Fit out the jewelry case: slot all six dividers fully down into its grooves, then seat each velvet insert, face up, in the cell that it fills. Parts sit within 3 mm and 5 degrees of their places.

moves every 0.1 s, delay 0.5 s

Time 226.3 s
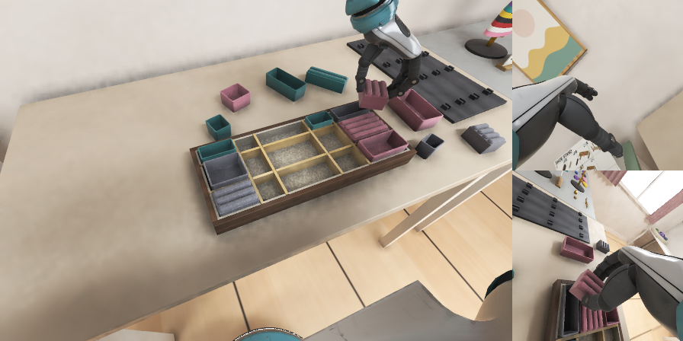C553 R563568353501600501597499478041t516517624i521573625m504573625e593510316 L402501281478582553530557424096t515512623i521394624m504394625e385505179 E478554

R485502470499527501500e503501499
R485503470499527501500e506504499
R486506472499526500500e508507499
R489510479499522500500e507506499
R493512487499516501500
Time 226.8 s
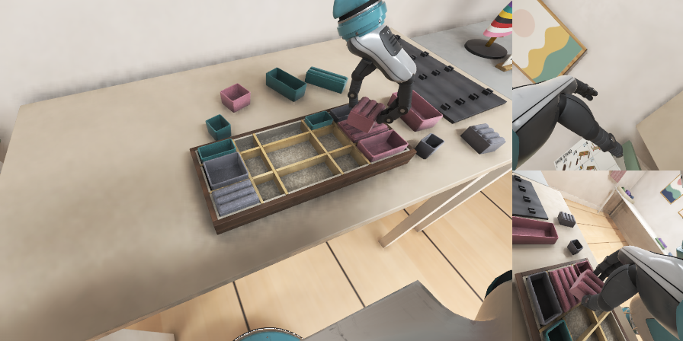C553 R555568338501600500576500436041t516517624i521573625m504573625e590506316 L402502281479582553530557424096t515512623i521394624m504394625e385504179 E478554

R497508493499509501500
hold
hold
hold
R500506497506499499500
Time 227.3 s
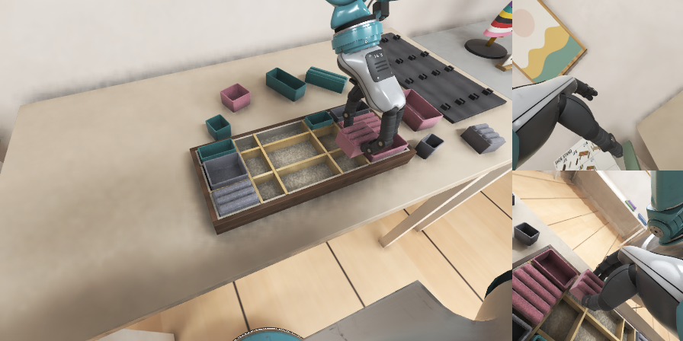C553 R548571325501600500545499411041t516517624i521573625m504573625e593508315 L402502281479582553530557424096t515512623i521394624m504394625e385505179 E478554

R500512495511499499500
R500512496508499499500
R500509498503500499500
R499506498
R499503497499500500500
R500503500494500502500
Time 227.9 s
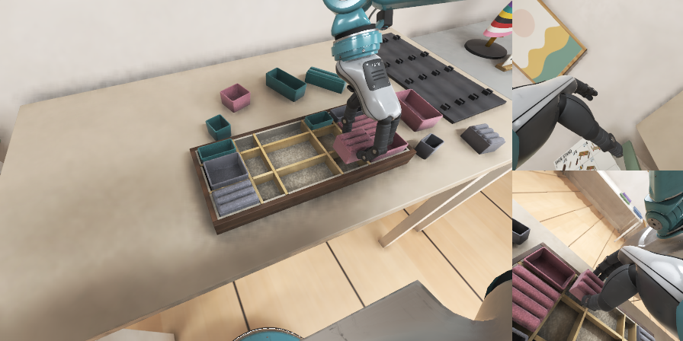C553 R548574323501600502538502408041t516517624i521573625m504573625e595509315 L402502281479582553530557424096t515512623i521394624m504394625e385505179 E478554

R501506504489500504500
R502510504490500504500
R501511503494500502500
R501509501497500501500
R500506501
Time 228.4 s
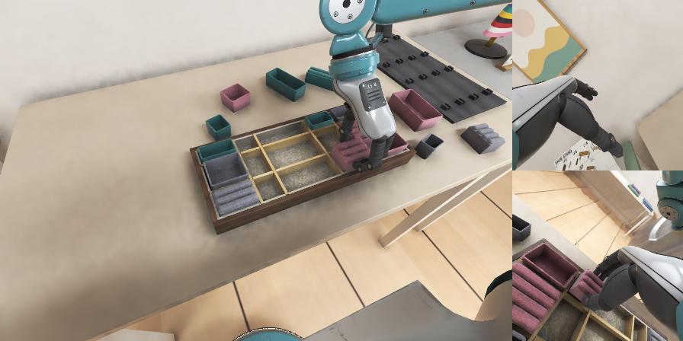C553 R547578322502600509539508408041t516517624i521573625m504573625e595509315 L402502281479582553530557424096t515512623i521394624m504394625e385505179 E478554

R500504500
R500502500
hold
hold
R500503501t500507499i500496499m500498499
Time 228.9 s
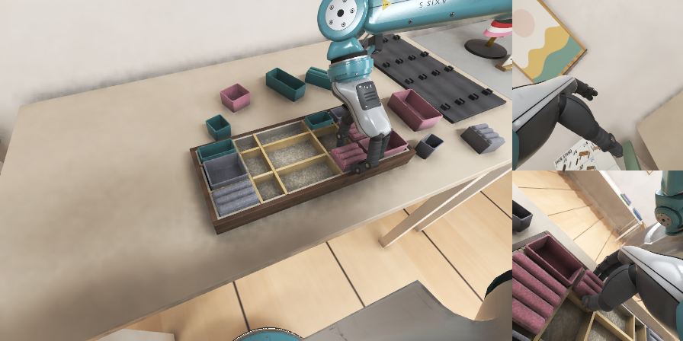C553 R548583323498600496539497408041t515516624i521573625m504573625e594514316 L402502281479582553530557424096t515512623i521394624m504394625e385505179 E478554

Rt500499500i500499500m500499500
Ri500501500m500501500
R499502502t500499500i500502500m500502500
R499496502t500499500i500503500m500503500
R500490502t500498500i500503500m500503500
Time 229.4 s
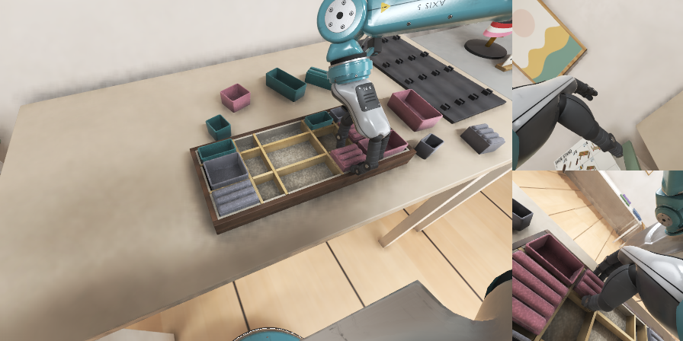C553 R548583323498600496539497408041t515516624i521573625m504573625e594514317 L402502282478582553530557424096t515512623i521394624m504394625e385505179 E478554

R501483501501503500500t500493500i500509500m500509500
R502480500500508500500t500488500i500514500m500514500
R509482502500516500500t500485500i500517500m500517500e514495490
R516487504500523500500t500490500
R521491505500526500500
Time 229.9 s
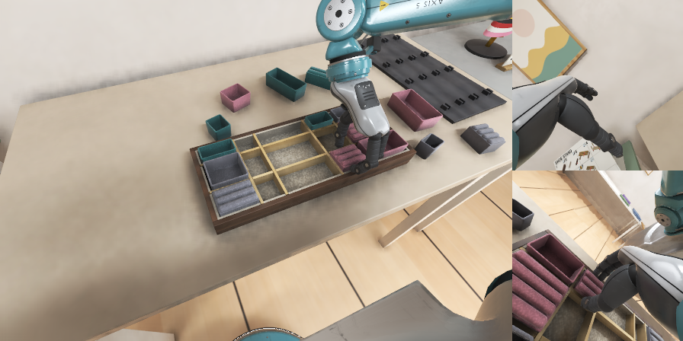C553 R547582324498600496539497408047t515514624i521576625m504576625e594514317 L402502281479582553530557424096t515512623i521394624m504394625e385505179 E478554

R523495505500527500500e530516483
R523498505500527499500e530518481
R523500505500526499500t500501500e527519481
R523500505500526499500e526521480
R524500505500526500500
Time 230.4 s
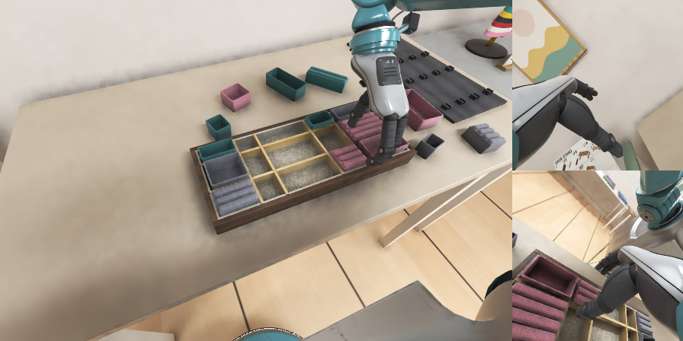C553 R552573325497600497513498401081t515498625i521594625m504594625e601512312 L402501281479582553530557424096t515512623i521394624m504394625e385505179 E478554

R524500505500527500500
R523500505500527499500
R523500505500526499500
R523500505500526500500
R523500506500526500500
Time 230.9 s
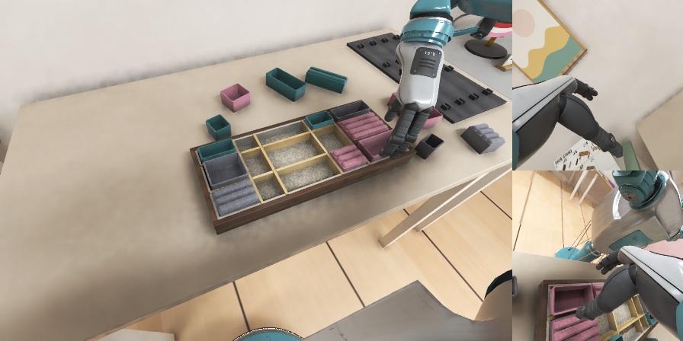C553 R563572327496600499470498405082t515498625i521595625m504595625e616521302 L402502281479582553530557424096t515512623i521394624m504394625e385505179 E478554

R523500506499526500500
R523501505499526499500
R523501505500527499500
R523500505500527500500
R523500505500526500500
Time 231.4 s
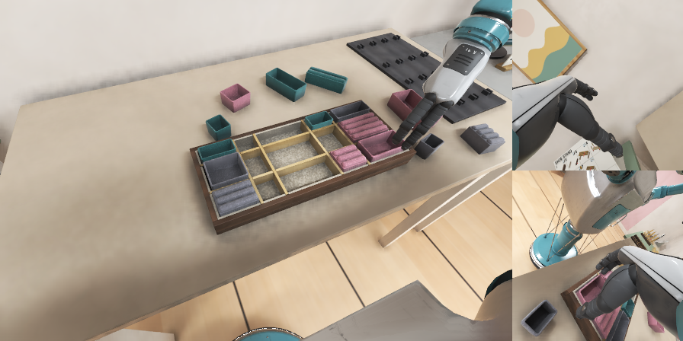C553 R577572331496600501425498434081t515499625i521595625m504595625e626531289 L402502282479582553530557424096t515512623i521394624m504394625e385505179 E478554

R523500505500526499500
R523500505500526499500e503516483
R523500505500526500500e502517483
R523500506500526500500
R523500505500526500500
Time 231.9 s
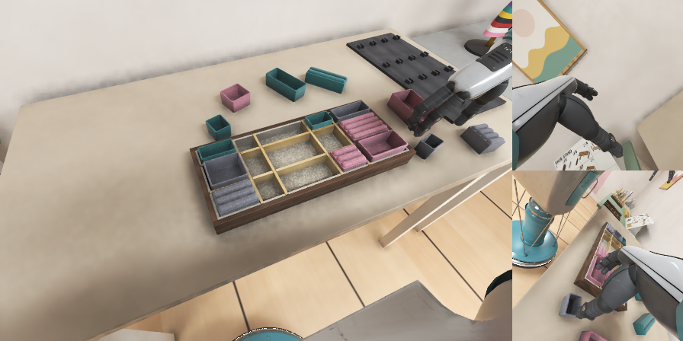C553 R588573333497600501404498473081t515499625i521595625m504595625e631540278 L402502282479582553530557424096t515512623i521394624m504394625e385505179 E478554

R523500505500526500500
R523500505499527500500e501508484
R524500506499527499500e500509487
R523500506500526499500e500507487
R523500505500526500500e500505488
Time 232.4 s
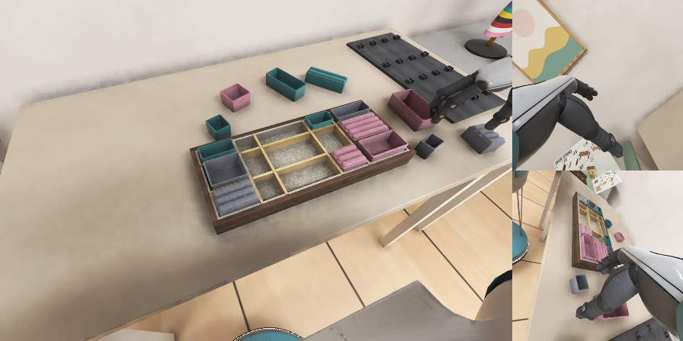C553 R602573336498600502403498526081t515499625i521595625m504595625e633548268 L402502281479582553530557424096t515512623i521394624m504394625e385505179 E478554

R523501505500526500500e500504488
R523503505500526500500e500504488
R522505505500526499500e499506490
R521507505500526500500
R515509503500522500500
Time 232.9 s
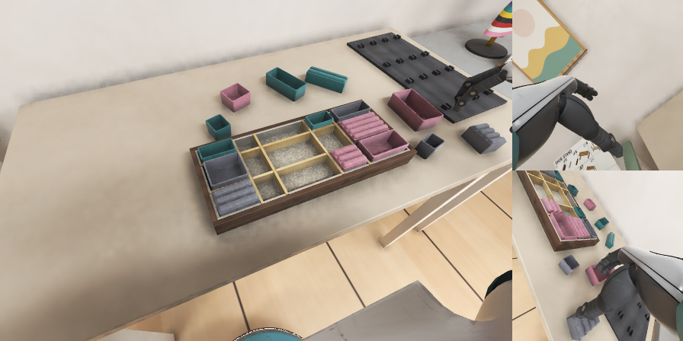C553 R614572339499600501427498568081t515499625i521595625m504595625e634551260 L402501281478582553530557424096t515512623i521394624m504394625e385505179 E478554

R508511502500516500500
R503507501500509500500
hold
hold
hold
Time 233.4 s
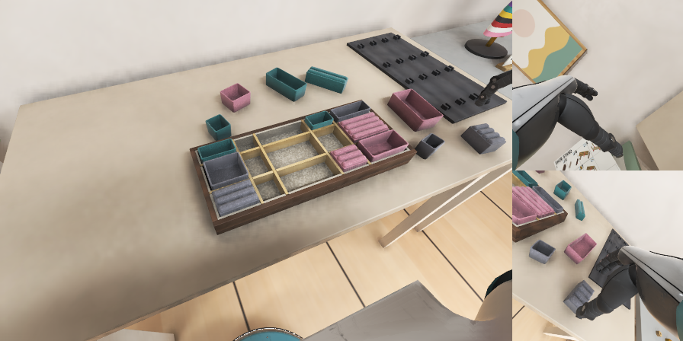C553 R626575342499600501467499594082t515499625i521595625m504595625e634554254 L402501281478582553530557424096t515512623i521394624m504394625e385505179 E478554

R499514500t500504500i500493500m500494500
R500527501t500510500i500487500m500489500e498507494
R500527500500500499500t500511500i500487500m500488500e497510494
R500518500t500510500i500487500m500488500e498506496
R500509500t500510500i500493500m500488500
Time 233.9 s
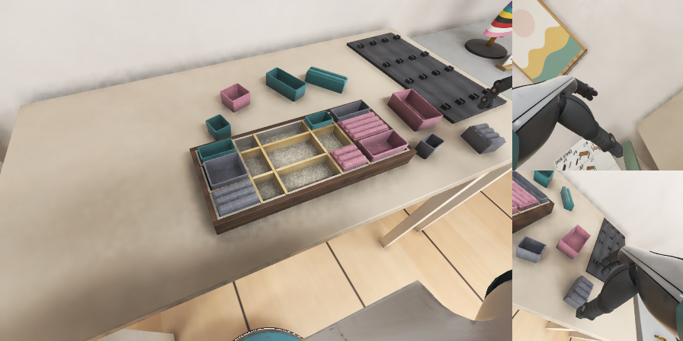C553 R627577342499600501477499597082t515499625i521595625m504595625e633554252 L402502281478582553530557424096t515512623i521394624m504394625e385505179 E478554

R500503500t500497500i500500501m500495500
Rt500501500i500499500m500501500
Rt500507499i500495499m500500499
Rt501514499i500492499m500498499
R500498500t501513499i500492499m500496499
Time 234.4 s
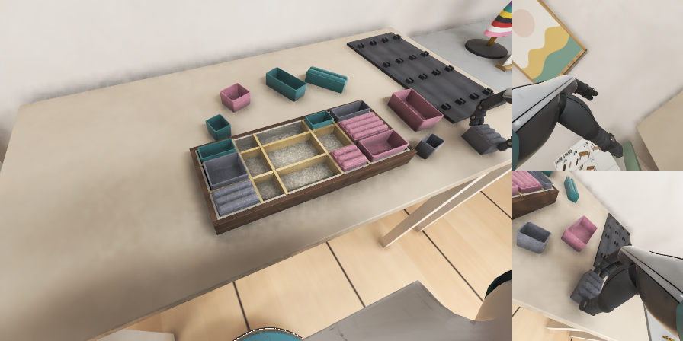C553 R627587342500600501477499597055t515510625i521580625m504580625e633557250 L402501281478582553530557424096t515512623i521394624m504394625e385505179 E478554

R500491500500499500500t501514499i500490499m500494499
R499481500500496500500
R497472500500487500500
R493466499500479500500e502492518
R484468497500474500500
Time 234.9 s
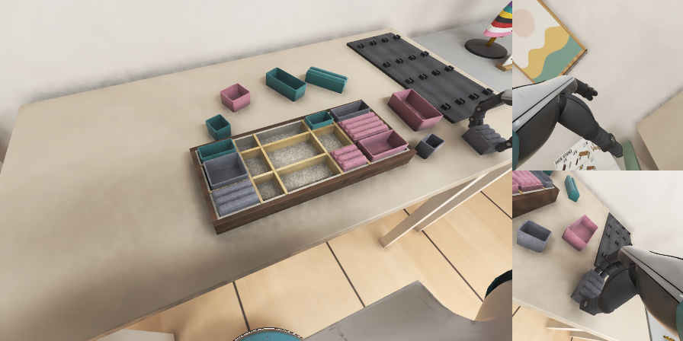C553 R627587342500600501477499597054t515510624i521579625m504580625e633557250 L402502281479582553530557424096t515512623i521394624m504394625e385505179 E478554

R476473496500473500500
R469483495500473500500
R464492494500473500500
R462498494499473500500e499497514
R462500494499473501500
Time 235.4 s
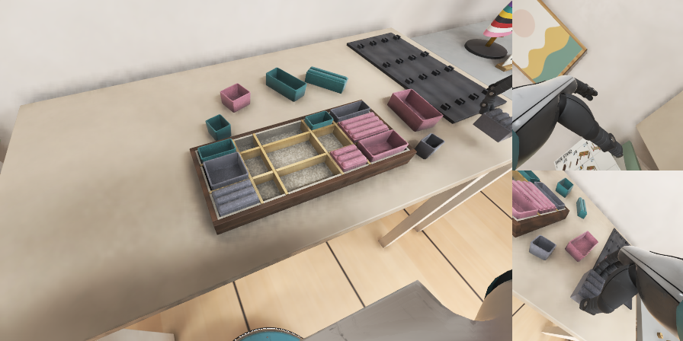C553 R625575342500600501457499590053t515510624i521578625m504579625e634554254 L402502281478582553530557424096t515512623i521394624m504394625e385505179 E478554

R462500494499473501500
R461500493500474500500
R461500493500474500500
R462500494500473501500
R462500494499473501500
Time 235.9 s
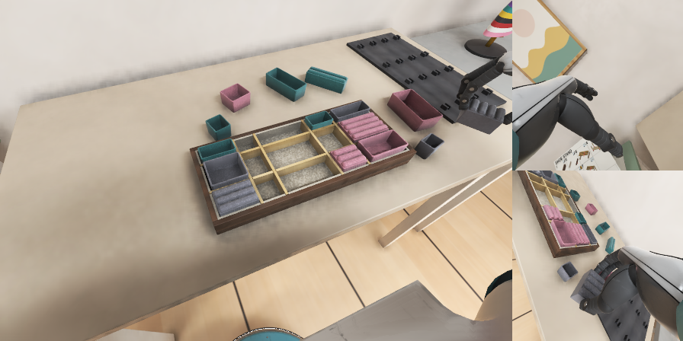C553 R607569339500600501419499558053t515510624i521578625m504579625e634550262 L402502281478582553530557424096t515512623i521394624m504394625e385505179 E478554

R462500494500473500500
R462500494500473500500
R462500494500474500500
R462500494500474500500
R462500493500474501500
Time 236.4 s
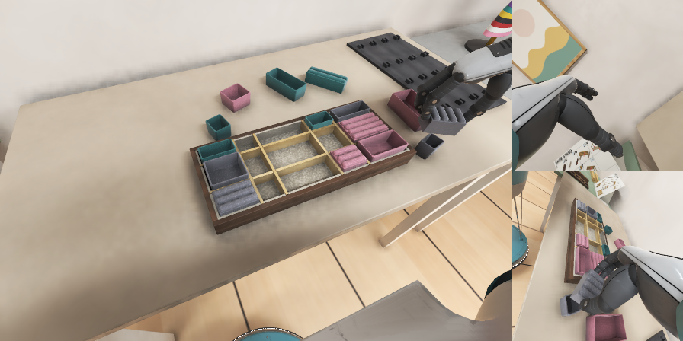C553 R587569335499600501401499512053t515510624i521578625m504579625e633544271 L402502281478582553530557424096t515512623i521394624m504394625e385505179 E478554

R461500493499473501500
R461500494500473500500e476475534 Le500500501
R462500494500473500500
R463499494500474500500
R462500494500474500500
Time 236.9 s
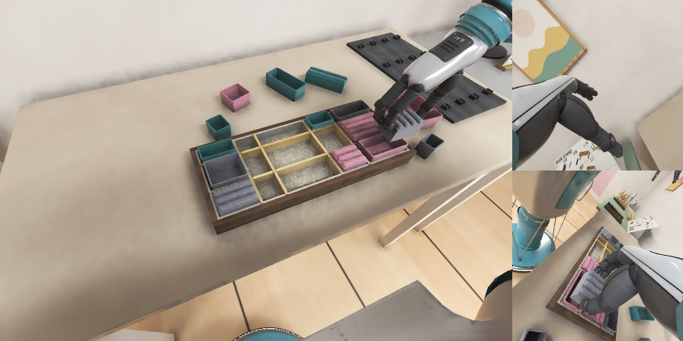C553 R568569332500600500405500468053t515510624i521578625m504579625e628533286 L402502281478582553530557424096t515512623i521394624m504394625e385505179 E478554

R461500494500474501500
R461500493500473501500
R462500493500473500500e455487527
R462500494500474500500e452487523
R462500494500474500500
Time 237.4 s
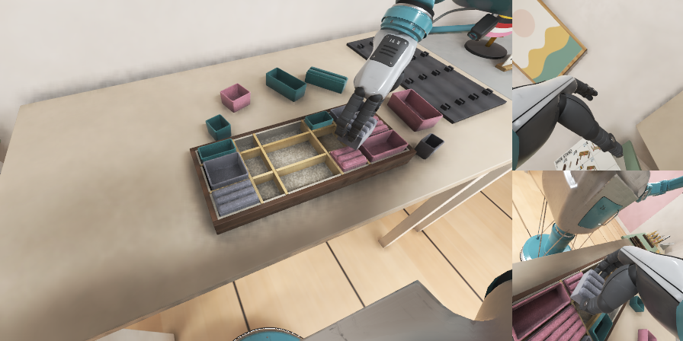C553 R546569329500600499435499424053t515510624i521578625m504579625e615522303 L402502281478582553530557424096t515512623i521394624m504394625e385505179 E478554

R462500493500473500500
R462500493500473501500
R462503494500474501500
R464505494501475500500
R472509495501478500500
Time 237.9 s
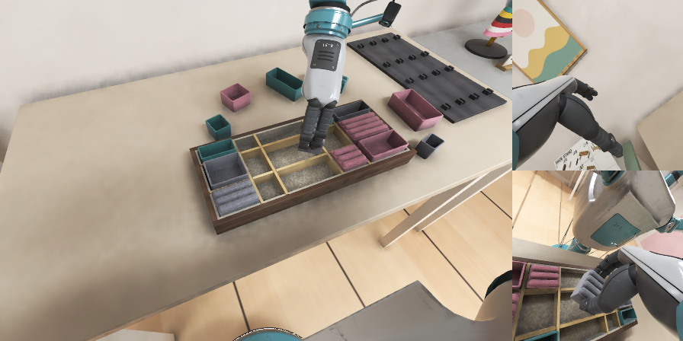C553 R526569325500600499479499402053t515510624i521578625m504579625e592514318 L402501281478582553530557424096t515512623i521394624m504394625e385505179 E478554

R483512497500484500500
R492509499500491500500
hold
hold
hold
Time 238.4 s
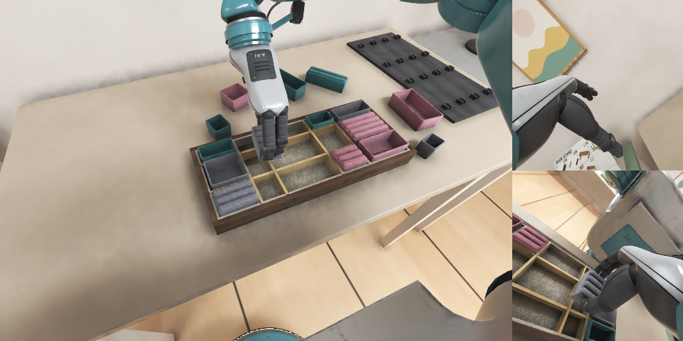C553 R506570321501600499527499404053t515510624i521578625m504579625e564514325 L402501281478582553530557424096t515512623i521394624m504394625e385505179 E478554

R503505499503501509500
R505510497506501516500
R505510497505501513500
R503508499
R502506499
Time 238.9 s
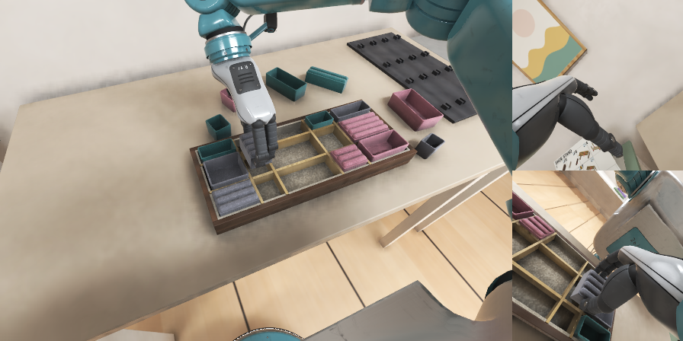C553 R503573321501600499538499407053t515510624i521578625m504579625e556516325 L402501281478582553530557424096t515512623i521394624m504394625e385505179 E478554

R503503499499500499500
R500503500498500493500
R495506501497500488500e472500501
R493509501498500489500e474500500
R496510501499500494500
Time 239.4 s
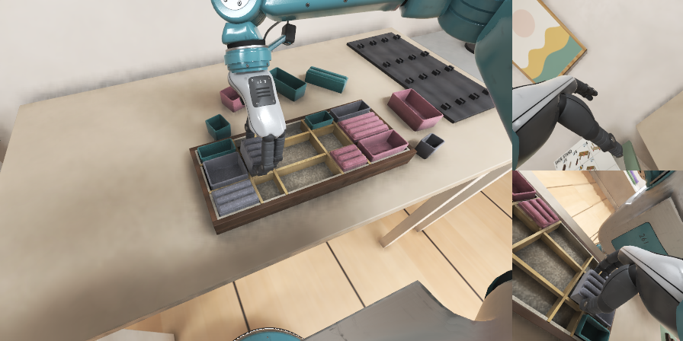C553 R504577320485599505536510407053t515510624i521578625m504579625e566517325 L402501281479582553530557424096t515512623i521394624m504394625e385505179 E478554

R499509500499500497500
R500508500500500499500
hold
hold
hold
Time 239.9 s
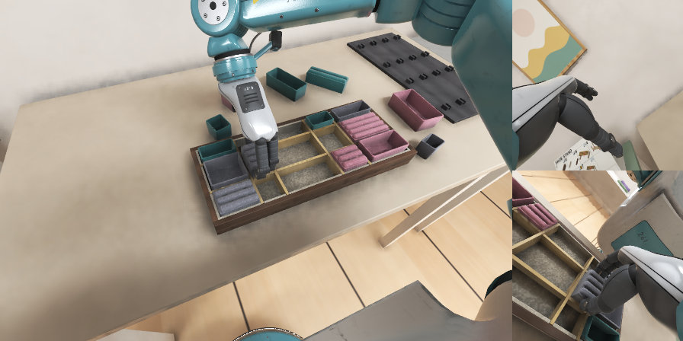C553 R503580320497600502537503407053t515510624i521578625m504579625e559517326 L402502281478582553530557424096t515512623i521394624m504394625e385505179 E478554

R499503501t500511499i499493499m501497500
Rt500504500i500498500m500499500
R499503502t500499500i500501500m500501500
R499501502t500499500i500501500
R499496502t500498500i500502500m500502500
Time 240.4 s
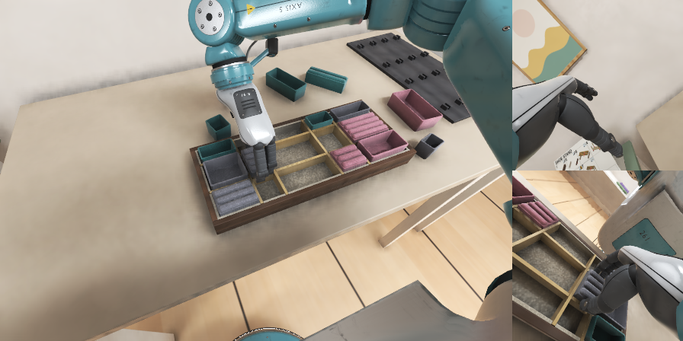C553 R503583320500600501537501407053t515510624i521578625m504579625e556519326 L402502281478582553530557424096t515512623i521394624m504394625e385505179 E478554

R500489502t500498500i500502500m500502500
R503481504500497500500t500495500i500507500m500507500
R509477509500494500500i500509500m500508501
R523481518500488500500t500498500i500507500m500506501
R534487524499485500500i500503500e517491498
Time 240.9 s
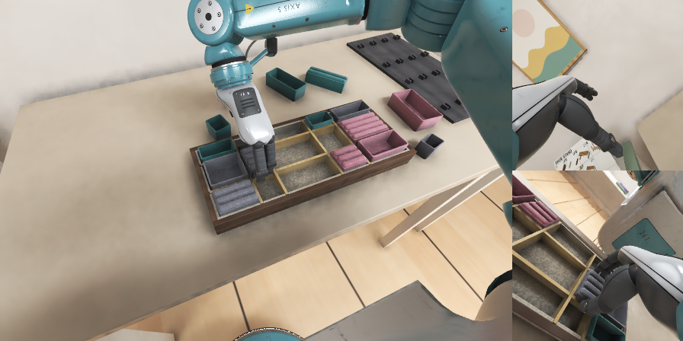C553 R503583321500600501537501407057t515508624i521580625m504580624e556519326 L402502281479582553530557424096t515512623i521394624m504394625e385505179 E478554

R526493517499489499500e512493498
R510497506e505495498
hold
hold
R500501500500500500500
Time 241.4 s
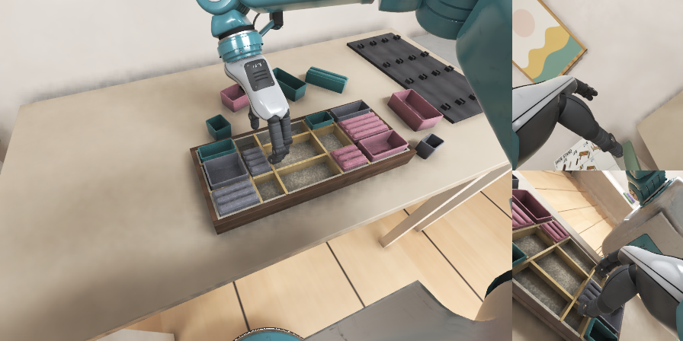C553 R509574327499600501548501412070t515504624i521589625m504589625e559515325 L402502281479582553530557424096t515512623i521394624m504394625e385505179 E478554

hold
R510500507500496500500t500506500i500494500m500494500
R529500518500488500500t500511500i500489500m500489500e513491497
R544500526500483499500t500512500i500488500m500488500e522489495
R549499528500481499500t500511500i500488500m500488500e525489494
R550499527499480499500t500510500i500488500m500488500e526493494
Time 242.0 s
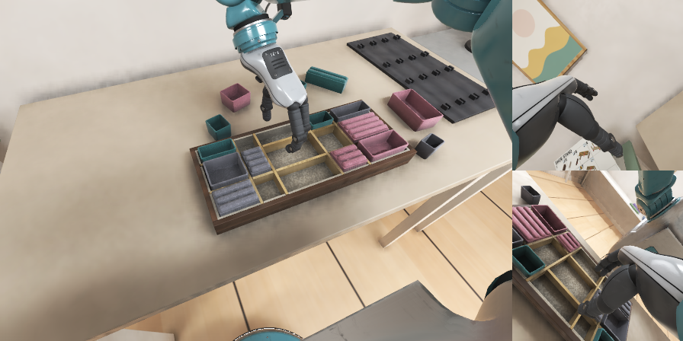C553 R514572329500600500554500416070t515504624i521589625m504589625e561513325 L402502281478582553530557424096t515512623i521394624m504394625e385505179 E478554

R550499525499480499500t500509500i500488500m500488500e527496494
R551500522500480499500t500510500i500494500m500495500e532500493
R552500521500479499500t500499500i500499500e535502491
R553500518500478498500t500504499i500496499m500497499e536501488
R554500515500477498500t500502500i500498500m500497500e539503485
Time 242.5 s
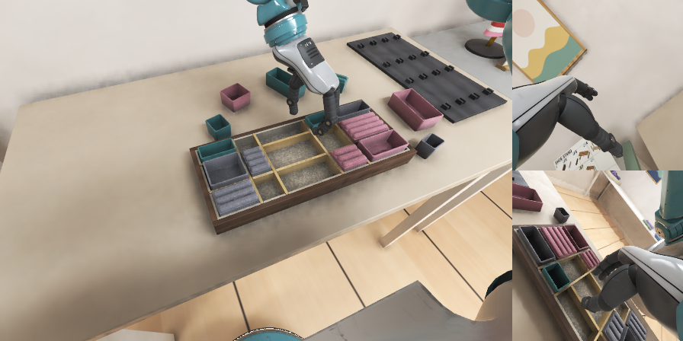C553 R530572339500600500571500429045t515516625i521576625m504576625e569510323 L402501281479582553530557424096t515512623i521394624m504394625e385505179 E478554

R554500512501476499500t500503500i500498500m500499500e544504480
R554500507501475499500t501507498i500496499m500498499
R551500501500474498500t500501500i500499500m500499500
R547500496500473498500t500504499i500497499m500498499
R542500490501473498500t499499501i500502501m500501501e548531463
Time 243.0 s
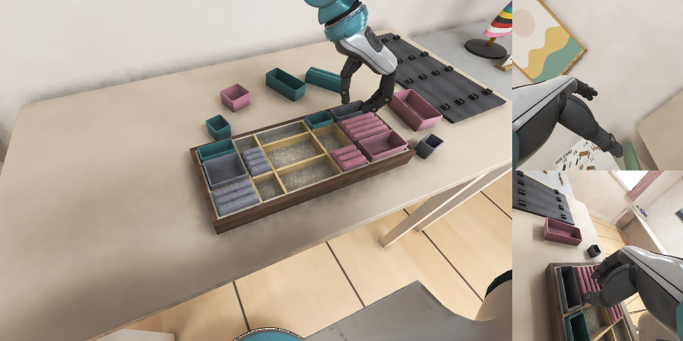C553 R557572350502600499592498460026t515525624i521566625m504566625e586510319 L402502281479582553530557424096t515512623i521394624m504394625e385505179 E478554

R536501485501474499500e546541459
R530502480500475499500
R522503477500474498500
R513506476501477498500
R504511479501482499500e515527467
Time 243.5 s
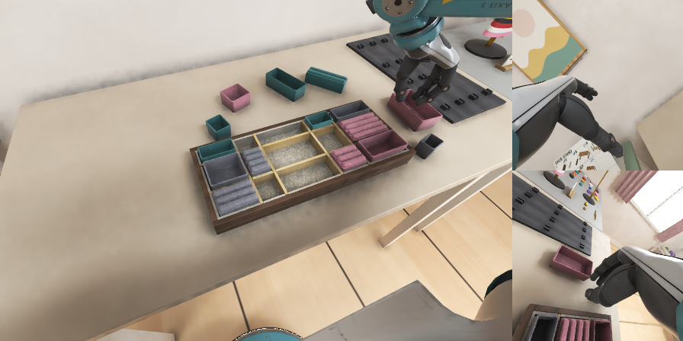C553 R584572353504600500600496505017t516530624i521562625m504563625e611515305 L402502282479582553530557424096t515512623i521394624m504394625e385505179 E478554

R499511485500488499500e508514478
R499506493
hold
hold
hold
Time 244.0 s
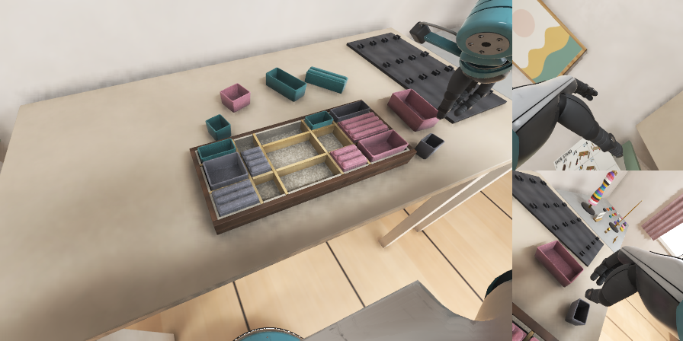C553 R598573343505600504587494549019t515530624i521563626m504564626e630537283 L402502281479582553530557424096t515512623i521394624m504394625e385505179 E478554

R500515500t500503500i500496500m500497500
R500528500t500505500i500494500m500494500e502496497
R500527500t500505500i500494500
R499517500t500505500i500493500m500494500
R500508500t500505500i500493500m500494500
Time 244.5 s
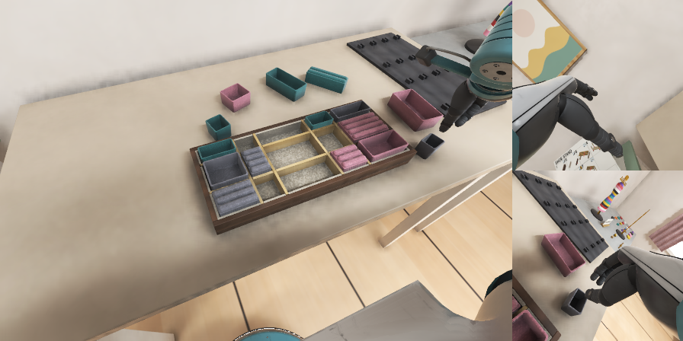C553 R598576339506600504581493558019t515530624i521563626m504564626e632541277 L402502281478582553530557424096t515512623i521394624m504394625e385505179 E478554

Rt500505500i500494499m500494499
R500501500t500505500m500495499
Rt500504498i499495498m500499499
Rt501511496i499491497m500497498
R500499500t502518493i498487495m500495497
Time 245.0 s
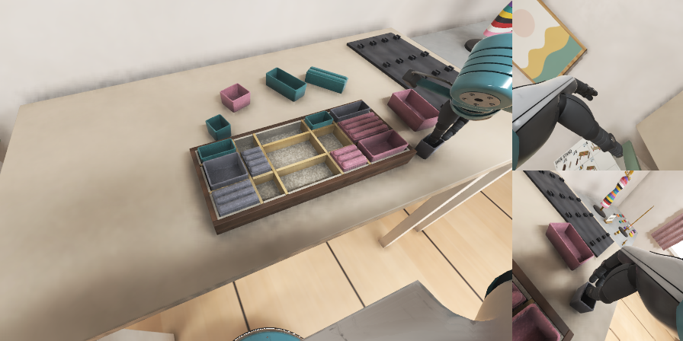C553 R598586339506600504581493558007t515535624i521557626m504558626e632540277 L402502281478582553530557424096t515512623i521394624m504394625e385505179 E478554

R500491501t502519492i499486494m501494497
R501482503t503519492m501493497
R502470514500501500500
R500463525500503500500
R487466530500503500500i496489495
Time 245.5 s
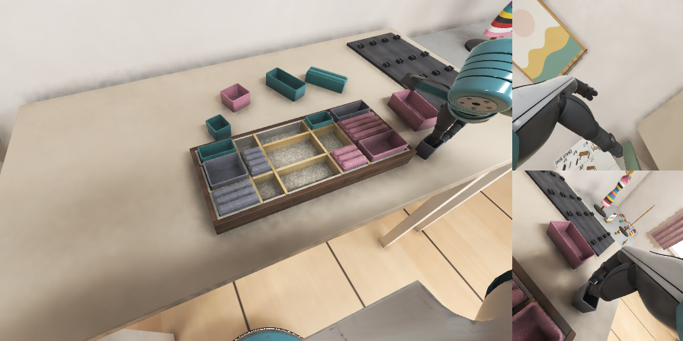C553 R598587339506600504581493558000t515538624i521552626m504553625e632540276 L402502281478582553530557424096t515512623i521394624m504394625e385505179 E478554

R471475530500503500500
R459486527500503500500
R453495524500503499500e465470545 Le500500501
R450500519500503499500
R448499515500504500500
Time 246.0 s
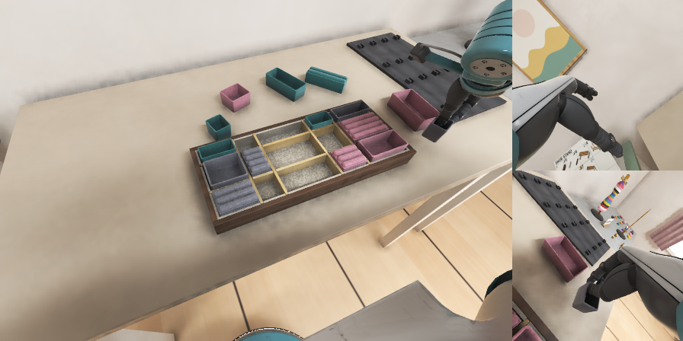C553 R598575345505600504582493557000t515539624i524550625m505553625e630537281 L402502281478582553530557424096t515512623i521394624m504394625e385505179 E478554

R446501509500503501500e456481532
R446500505501503501500e453476527
R447500500501503500500e451474522
R447499497500503500500e448475518
R447500492500503500500e448477513
